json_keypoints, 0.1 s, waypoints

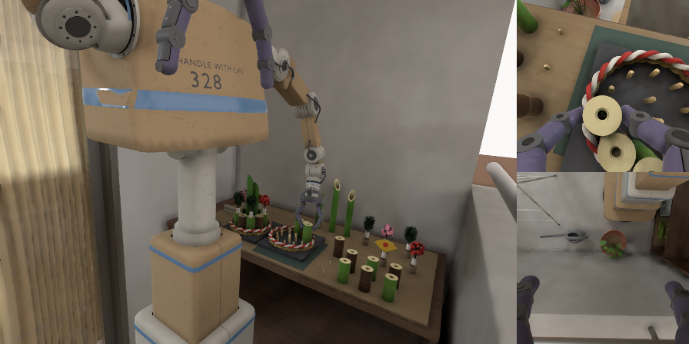R 324 -249 596, 0 0 -100, 0 100 0, 126, tips 0 -74 146, 0 74 147. L 104 493 102, 17 -44 -88, -95 -32 -2, 29, tips 0 23 145, 0 -23 146. Base. Camera 533 -480 560, -56 80 -23, 81 59 5
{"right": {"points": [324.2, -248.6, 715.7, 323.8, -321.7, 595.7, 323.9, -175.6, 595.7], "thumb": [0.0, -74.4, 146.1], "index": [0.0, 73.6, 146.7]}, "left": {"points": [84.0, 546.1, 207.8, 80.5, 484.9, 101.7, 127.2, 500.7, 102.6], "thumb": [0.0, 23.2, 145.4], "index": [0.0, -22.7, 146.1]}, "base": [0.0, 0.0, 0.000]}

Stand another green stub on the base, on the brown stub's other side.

{"right": {"points": [324.3, -248.5, 715.8, 324.0, -321.5, 595.8, 324.0, -175.4, 595.8]}, "left": {"points": [83.3, 545.4, 197.4, 86.7, 487.1, 91.2, 119.6, 498.3, 91.8], "thumb": [0.0, 15.6, 143.3], "index": [0.0, -11.3, 142.2]}, "base": [0.5, 0.2, 0.000]}
